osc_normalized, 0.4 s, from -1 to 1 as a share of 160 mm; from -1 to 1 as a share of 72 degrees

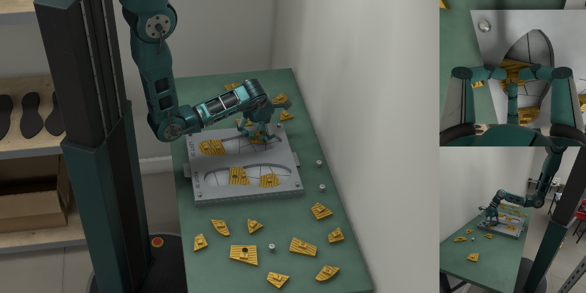R 286 270 32, 1 -1 -100, -5 -100 1, 20, tips 0 -21 136, 17 10 136, -12 7 136. Base. Camera 629 -1075 1339, -24 67 -70, 94 33 0

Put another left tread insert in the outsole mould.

[0.004, -0.006, 0.079, 0.000, 0.000, 0.004, 0.46, 0.000, -0.042, 0.000, 0.049, 0.027, 0.001, -0.075, 0.043, 0.001, 0.000, 0.000, 0.000]
